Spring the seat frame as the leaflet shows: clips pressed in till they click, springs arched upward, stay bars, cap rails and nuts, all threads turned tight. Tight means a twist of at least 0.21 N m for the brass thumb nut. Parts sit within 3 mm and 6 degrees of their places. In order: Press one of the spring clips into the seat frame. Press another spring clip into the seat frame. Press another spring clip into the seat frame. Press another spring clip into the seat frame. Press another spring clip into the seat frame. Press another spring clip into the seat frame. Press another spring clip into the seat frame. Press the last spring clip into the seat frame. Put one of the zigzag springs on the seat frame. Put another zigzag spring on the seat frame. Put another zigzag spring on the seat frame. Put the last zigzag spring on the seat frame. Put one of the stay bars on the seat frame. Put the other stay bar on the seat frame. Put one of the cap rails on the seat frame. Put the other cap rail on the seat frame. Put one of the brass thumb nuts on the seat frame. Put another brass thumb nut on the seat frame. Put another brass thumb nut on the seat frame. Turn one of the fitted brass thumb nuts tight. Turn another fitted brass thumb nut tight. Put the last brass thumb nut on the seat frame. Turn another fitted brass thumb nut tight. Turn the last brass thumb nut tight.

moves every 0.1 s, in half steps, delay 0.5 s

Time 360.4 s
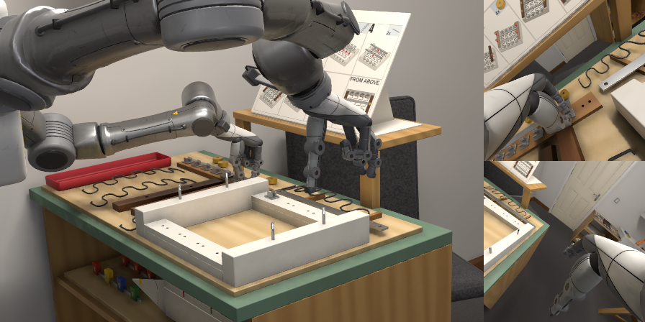C515 R531588549500600500581500559104t509490633i526612635m507613635r489543572e489511453 L495636715503600502419504441003t516464634i517437635m506452574r489456565e388600676

L530458421t501490497m500499497r500499498e538494484
L533476412t501489497r500499499
L534486408t501490497
L534492408500498500500
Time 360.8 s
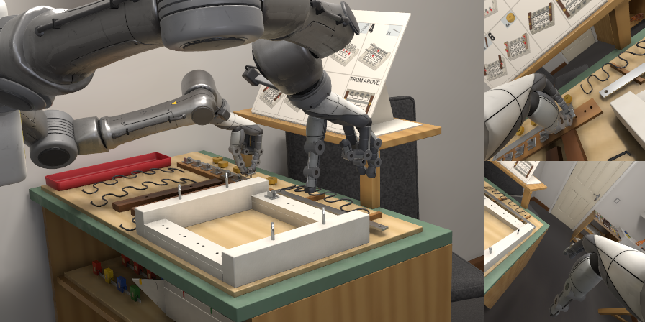C515 R531588549500600500581500559104t509490633i526612635m507613635r489543572e489511453 L496626711503600502420504441003t516464634i518438635m507452571r489455562e390598677

L534494408
L534498408
L534502408e540498461
L534508410e536484481
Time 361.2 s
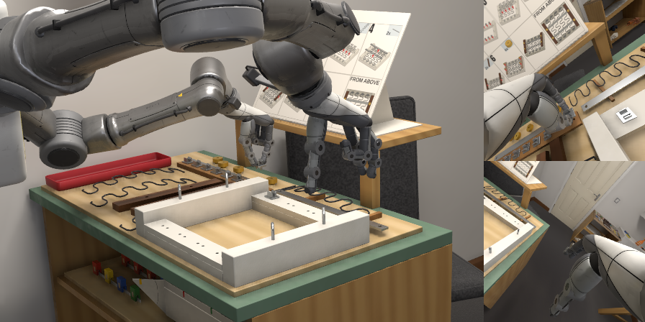C515 R531588549500600500581500559104t509490633i526612635m507613635r489543572e489512453 L504620693503600502420504441004t516464634i517438635m507451568r489454560e397598671

L532514416498500499500e532472498
L522524436e524482496
L511526460
L503516482
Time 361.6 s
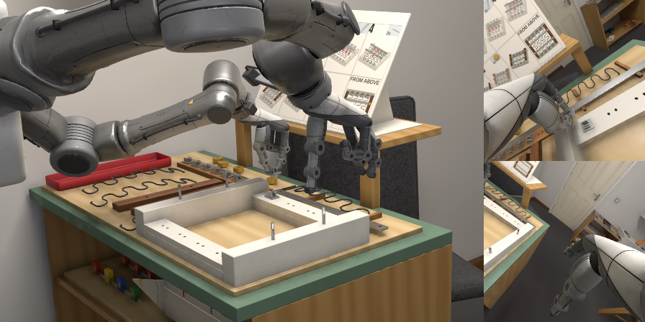C515 R531588549500600500581500559104t509490633i526612635m507613635r489543572e489512453 L511620673503600503420504440004t516464634i517438635m507451568r489454560e406599662

L499504496
hold
hold
hold
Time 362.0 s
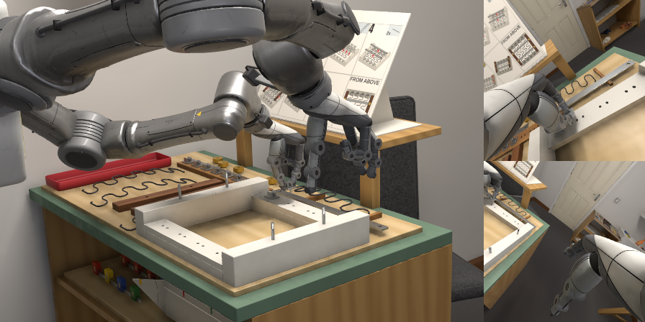C515 R531588549500600500581500559104t509490633i526612635m507613635r489543572e489512453 L517625659503600502420503440004t516464634i517438635m507451568r489454560e410597661

hold
L498508501
L497520503
L497524503
L496522501
L496514499
